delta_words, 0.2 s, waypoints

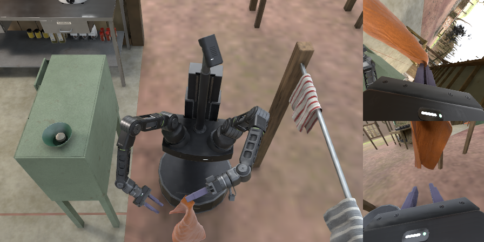R -107 1687 619, 78 47 -41, -46 -1 -89, 36. L 47 1233 495, -91 18 -38, 1 -89 -45, 3. Camera 2424, 1 81 59, 100 -1 0

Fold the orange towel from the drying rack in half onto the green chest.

R up 42 L up 43 tipaway 0 close 3
